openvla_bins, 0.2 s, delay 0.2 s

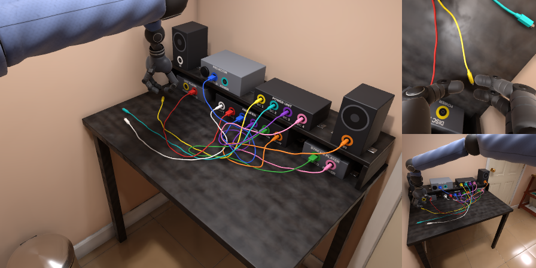R -167 -185 1454, 3 74 67, -94 -22 28, 19, tips 0 -21 158, 15 20 160, -15 20 161. Base. Camera 775, 1 -80 -60

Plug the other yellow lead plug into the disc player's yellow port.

128 125 129 128 112 114 32 128 128 128 128 128 128 128 128 128 128 128 128
